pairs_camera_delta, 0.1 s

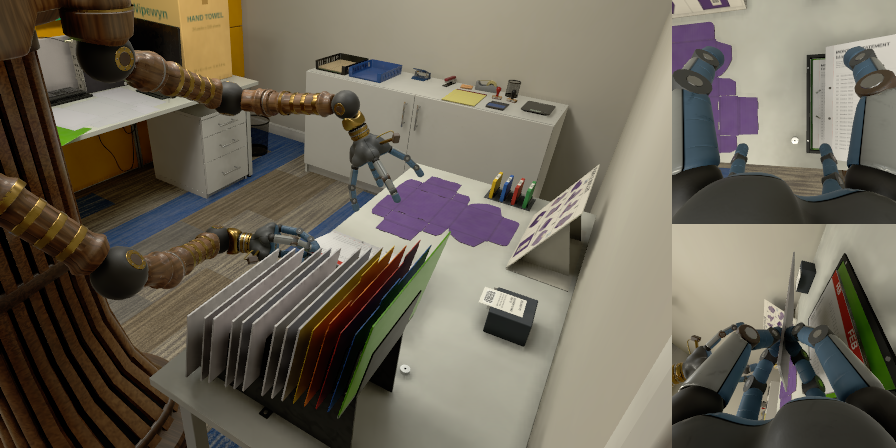R -63 75 1325, 99 11 -11, 6 43 90, 3, tips 0 -11 179, 12 1 178, 2 11 178, -10 -1 177. L 157 -105 1435, 46 84 30, 12 27 -95, 195, tips 0 110 179, 110 0 179, 0 -110 179, -110 0 179. Base. Camera 896, 6 -85 -53

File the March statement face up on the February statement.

R: position x=+9 y=+5 z=+20 rotation rx=+0.8 ry=+0.7 rz=-1.0 grip=-3 thumb thumb_x=+3 thumb_y=+25 thumb_z=-18 index index_x=-34 index_y=-10 index_z=-26 middle middle_x=-9 middle_y=-30 middle_z=-22 ring ring_x=+31 ring_y=+5 ring_z=-24 | L: position x=+0 y=+0 z=+1 thumb thumb_x=+0 thumb_y=+0 thumb_z=+0 index index_x=+0 index_y=+0 index_z=+0 middle middle_x=+0 middle_y=+0 middle_z=+0 ring ring_x=+0 ring_y=+0 ring_z=+0 | base forward=+0 left=+0 turn_left=+0.0
